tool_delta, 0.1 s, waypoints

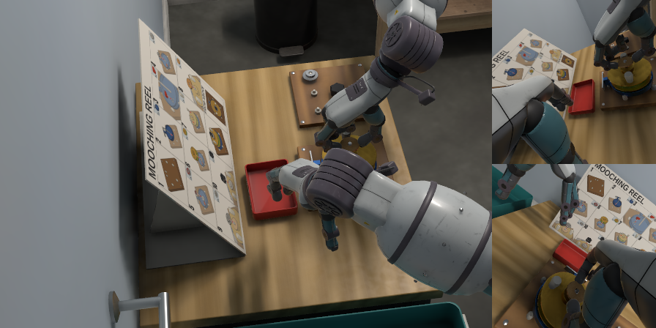R 124 1223 1069, 0 100 0, -98 0 -18, 18, tips 24 31 133, 25 83 136, 9 55 79. L 33 1189 881, 0 100 0, 55 0 -83, 119, tips 21 14 152, 30 -129 154, 5 -130 154. Camera 1311, -5 76 65, 100 6 0

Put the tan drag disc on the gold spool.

R500500509500500501486t500506498i501492497m500500500 L500500500500501500500t501500500i500500500m500500500
